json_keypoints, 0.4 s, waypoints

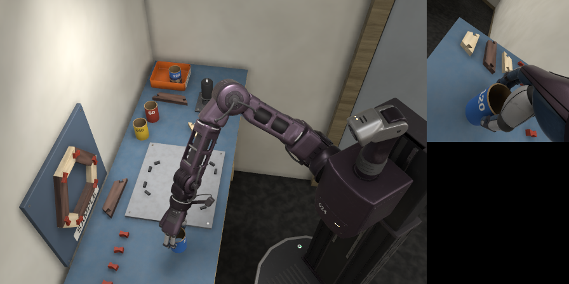R 520 -207 89, 0 0 -100, 87 50 -1, 45, tips 13 10 104, 20 67 106, 5 68 105, -8 34 48, -18 34 43. Base. Camera 688 304 1165, -32 -56 -77, -86 50 0
{"arm": {"points": [520.8, -206.9, 209.0, 492.3, -223.5, 89.1, 548.3, -191.0, 88.8], "thumb": [13.2, 10.1, 104.5], "index": [19.9, 67.4, 105.6], "middle": [4.9, 67.6, 105.2], "ring": [-8.2, 34.3, 48.3], "little": [-18.2, 34.0, 43.4]}, "base": [0.0, 0.0, 0.000]}

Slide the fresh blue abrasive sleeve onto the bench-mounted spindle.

{"arm": {"points": [520.2, -206.7, 249.9, 498.1, -219.7, 130.0, 541.2, -194.6, 129.7], "thumb": [14.8, 33.8, 100.4], "index": [18.8, 56.3, 104.3], "middle": [4.9, 54.5, 102.1], "ring": [-8.2, 35.2, 47.6], "little": [-18.2, 35.4, 42.2]}, "base": [-0.1, -0.1, 0.000]}
